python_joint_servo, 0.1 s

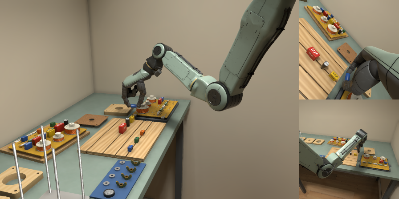R joints 28 18 96 24 -83 -45, 633 -193 89, 5 -8 -100, 95 32 3, 12, tips 19 34 149, 21 77 150, 9 53 81, -13 49 72. Torso joints 669. Camera 57 906 503, 39 -87 -30, -91 -41 -1
arm.servo_j([0.494, 0.316, 1.684, 0.416, -1.457, -0.778])
arm.gripper.move(0.012)
arm.move_thumb(0.019, 0.034, 0.149)
arm.move_index(0.021, 0.077, 0.150)
arm.move_middle(0.009, 0.053, 0.081)
arm.move_ring(-0.013, 0.049, 0.072)
torso.move(0.669)

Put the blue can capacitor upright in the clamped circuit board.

arm.servo_j([0.475, 0.347, 1.635, 0.494, -1.506, -0.902])
arm.gripper.move(0.000)
arm.move_thumb(0.019, 0.038, 0.148)
arm.move_index(0.021, 0.073, 0.149)
arm.move_ring(-0.013, 0.050, 0.072)
